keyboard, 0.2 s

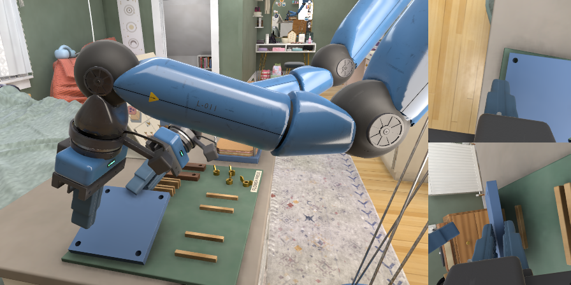R -153 293 524, -58 52 -63, 14 82 55, 14. L -198 261 389, -33 94 9, 25 0 97, 0. Base. Camera 362, -1 36 93, 100 2 0

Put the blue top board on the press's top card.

R> a1 r14 s6 x14 L> r8 s2
